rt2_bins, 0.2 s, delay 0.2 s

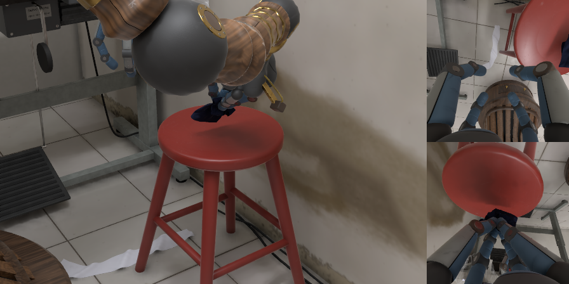R 695 -17 549, 6 60 -80, -75 55 36, 7, tips 0 -12 182, 9 -1 183, -3 14 182, -11 3 183. L 599 212 583, 0 0 -100, 81 -58 0, 73, tips 0 46 179, 46 0 179, 0 -46 179, -46 0 179. Camera -5 -967 1078, 51 72 -47, 82 -57 1

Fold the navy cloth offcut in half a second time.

0 130 140 133 128 128 128 255 128 128 128 128 128 128 128 128 128 128 128 128 128 128 128 128 128 128 160 128 128 128 128 128 128 128 128 128 128 128 128
